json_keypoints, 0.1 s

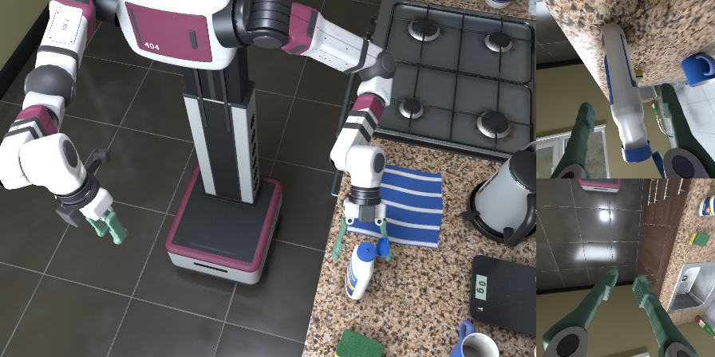R 563 44 361, 5 20 -98, 23 95 20, 26. L 392 508 138, 73 16 -67, -22 98 0, 100. Camera 885 437 1222, -50 -14 -86, -26 97 -1
{"right": {"points": [556.4, 20.0, 478.8, 557.3, 22.0, 356.7, 567.9, 65.3, 366.0]}, "left": {"points": [304.8, 488.4, 217.7, 378.8, 566.7, 137.7, 405.4, 449.7, 137.8]}}

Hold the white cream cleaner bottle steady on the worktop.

{"right": {"points": [556.8, 20.2, 478.6, 560.6, 34.3, 359.1, 565.3, 53.4, 363.1]}, "left": {"points": [315.1, 490.7, 216.4, 389.0, 569.1, 136.5, 415.8, 452.1, 136.5]}}
